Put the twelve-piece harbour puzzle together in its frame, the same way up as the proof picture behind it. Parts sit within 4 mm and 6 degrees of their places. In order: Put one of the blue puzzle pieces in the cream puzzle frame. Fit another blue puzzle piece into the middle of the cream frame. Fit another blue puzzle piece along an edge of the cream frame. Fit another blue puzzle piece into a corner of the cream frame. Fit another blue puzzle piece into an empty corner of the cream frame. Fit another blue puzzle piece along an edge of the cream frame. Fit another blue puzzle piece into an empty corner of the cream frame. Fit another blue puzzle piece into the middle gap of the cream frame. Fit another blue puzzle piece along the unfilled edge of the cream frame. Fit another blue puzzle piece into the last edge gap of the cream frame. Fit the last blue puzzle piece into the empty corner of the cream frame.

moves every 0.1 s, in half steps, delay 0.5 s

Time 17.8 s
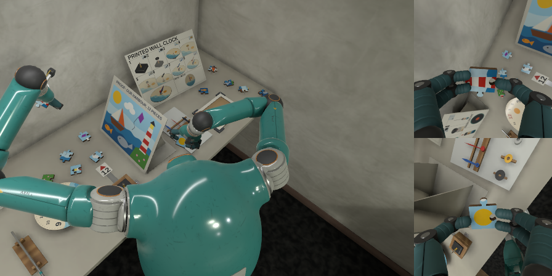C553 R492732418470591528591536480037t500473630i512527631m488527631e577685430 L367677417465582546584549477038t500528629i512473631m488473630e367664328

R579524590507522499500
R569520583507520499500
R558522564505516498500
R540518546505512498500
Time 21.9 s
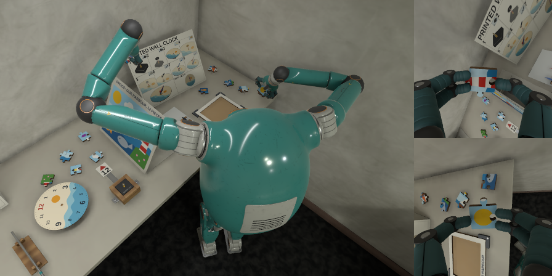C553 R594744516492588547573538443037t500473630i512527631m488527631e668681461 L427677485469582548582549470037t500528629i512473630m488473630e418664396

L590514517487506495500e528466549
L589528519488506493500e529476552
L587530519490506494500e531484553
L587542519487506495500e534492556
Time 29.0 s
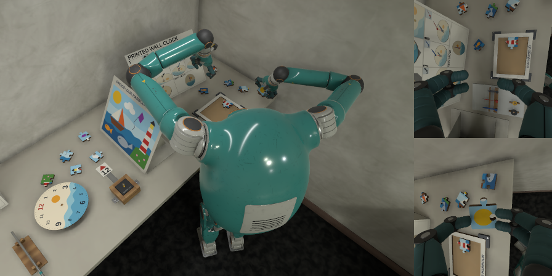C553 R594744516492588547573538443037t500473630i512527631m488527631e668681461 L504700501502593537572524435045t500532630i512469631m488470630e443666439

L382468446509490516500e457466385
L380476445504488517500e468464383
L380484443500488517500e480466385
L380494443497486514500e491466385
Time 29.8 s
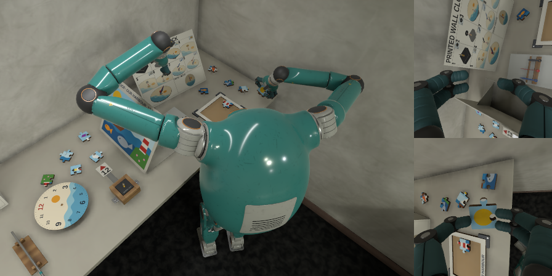C553 R594744516492588547573538443037t500473630i512527631m488527631e668681461 L456683480480583553570550449045t500532630i512469631m488469630e420655399

L386536439484480496500
L390546436484480492500
L391552437483480489500
L396558436483482487500
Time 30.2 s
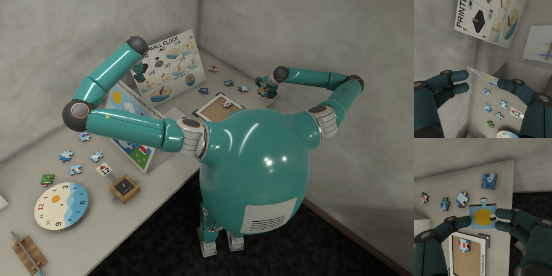C553 R594744516492588547573538443037t500473630i512527631m488527631e668681461 L429684467468584544572552454045t500532630i512469631m488469630e420647375

L400564436484482485500
L405570435485482483500
L409578437486482482500
L414586439486482480500
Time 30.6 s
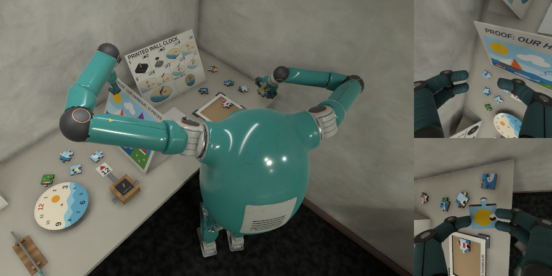C553 R594744516492588547573538443037t500473630i512527631m488527631e668681461 L402694451467590527581542460045t500532630i512469631m488469630e425641360

L420592439489484479500
L428598442490486481500
L434606444492486482500
L444614451493486484500
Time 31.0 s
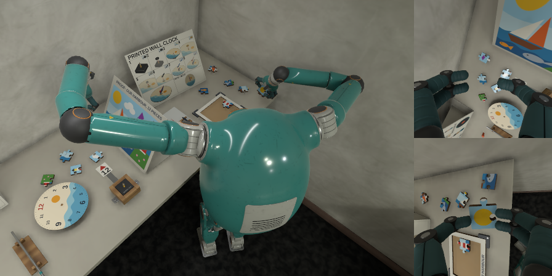C553 R594744516492588547573538443037t500473630i512527631m488527631e668681461 L383707438475596515590528466045t500532630i512469631m488469630e425641360

L452618458494488487500
L465610469495492490500
L478598479498496495500e491562539
L489574489499498497500
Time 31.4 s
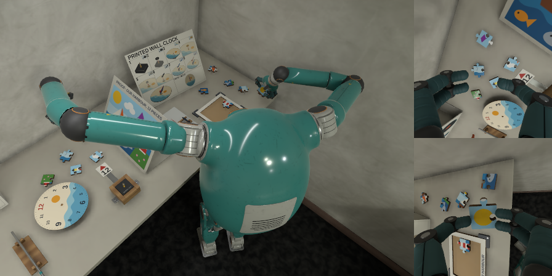C553 R594744516492588547573538443037t500473630i512527631m488527631e668681461 L365731423492600504597509477045t500532630i512469631m488469630e420651369

L495548496
L497532497
L498520499
L500510500
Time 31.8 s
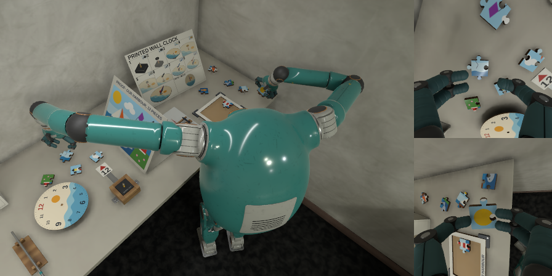C553 R594744516492588547573538443037t500473630i512527631m488527631e668681461 L358755415500600500598500483045t500532630i512469631m488469630e416667379

hold
hold
hold
L497508503501498503500
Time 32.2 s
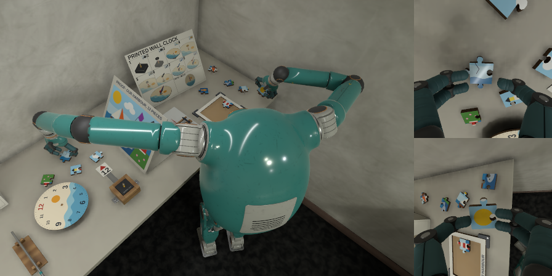C553 R594744516492588547573538443037t500473630i512527631m488527631e668681461 L357763415500600500599500483045t500532630i512469631m488469630e416673382

L495516502500496504500
L497518501
L497514501501498503500t500498500i500504500m500504500
L499510502t500497500i500505500m500505500
L500506500500500500500t500497500i500505500m500505500
Lt500499500i500505500m500504500
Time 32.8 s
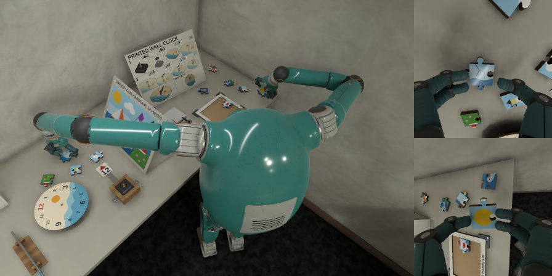C553 R594744516492588547573538443037t500473630i512527631m488527631e668681461 L356765415499600500599501484045t500532630i512469631m488469630e416674382

Lt500497499i500500501m500500499
Lt500496498i500501500m500501499
L502500501t500494498m500502499
L502490501
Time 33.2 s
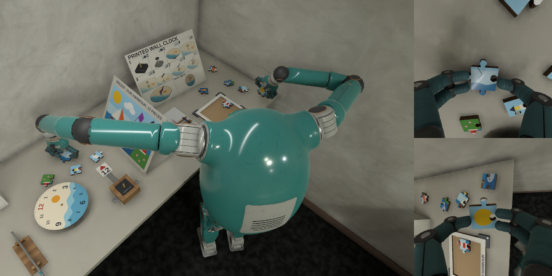C553 R594744516492588547573538443037t500473630i512527631m488527631e668681461 L356767415497600501599503485041t500530630i512472630m488473630e416675383

L500480500t500494498i500504499m500505499
L501482498
L501492498m500507498
Lt500495499i500501500
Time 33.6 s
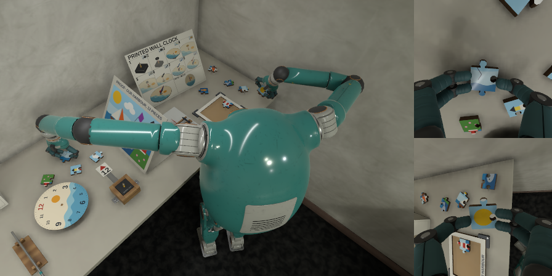C553 R594744516492588547573538443037t500473630i512527631m488527631e668681461 L356767415497600501599503485038t500529629i512474630m488474630e416675383

Lm500508497
L501496503
L501466503
L502432505501502503500
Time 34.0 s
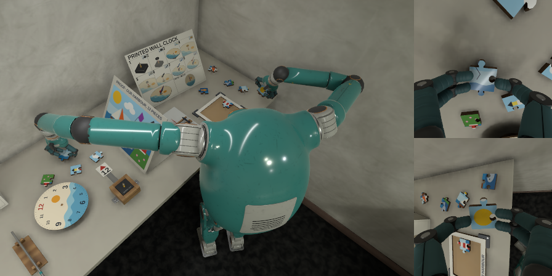C553 R594744516492588547573538443037t500473630i512527631m488527631e668681461 L356764415498600501599503485035t500527629i512478629m488472631e416673382

L507400516503504510500
L514382529503508514500
L522376543505512519500
L529382554508516523500
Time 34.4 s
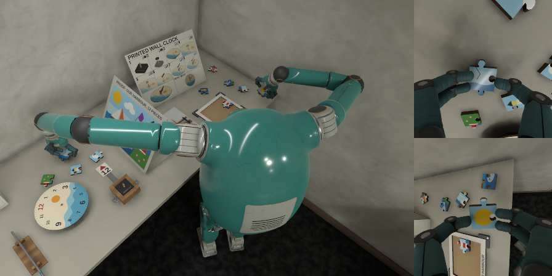C553 R594744516492588547573537443037t500473630i512527631m488527631e668681461 L356763415498600500599502485035t500527630i512478629m488473631e416672382

L533388564509522527500
L539396571510524530500
L547404578511528532500
L554412583513532533500
